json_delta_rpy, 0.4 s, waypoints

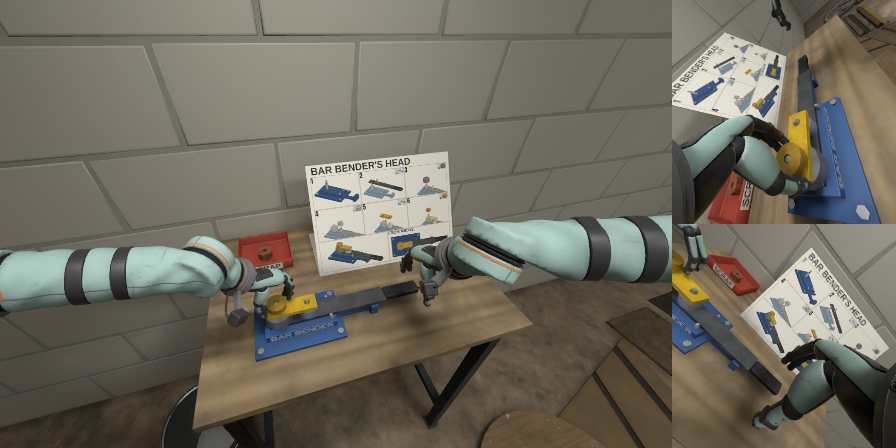R 482 -161 154, 0 0 -100, 97 25 0, 71, tips 13 -2 105, 18 81 106, 4 81 105. L 480 122 93, -1 1 -100, -74 67 2, 48, tips 13 -9 105, 18 -70 106, 3 -69 105. Base. Camera 159 -1 549, 79 -1 -61, -1 -100 0

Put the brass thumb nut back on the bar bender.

{"right": {"position": {"x": 0.0, "y": 0.1, "z": 0.0}, "thumb": {"thumb_x": -0.2, "thumb_y": 0.5, "thumb_z": 0.0}, "index": {"index_x": 0.0, "index_y": 0.4, "index_z": -0.1}, "middle": {"middle_x": 0.1, "middle_y": 0.9, "middle_z": 0.0}}, "left": {"position": {"x": 1.4, "y": -0.7, "z": 0.5}, "rotation": {"roll": -0.4, "pitch": -0.8, "yaw": 50.9}, "grip": 0.46, "thumb": {"thumb_x": 0.0, "thumb_y": -5.0, "thumb_z": 0.0}, "index": {"index_x": -0.1, "index_y": 5.0, "index_z": 0.0}, "middle": {"middle_x": 0.0, "middle_y": 5.0, "middle_z": 0.0}}}
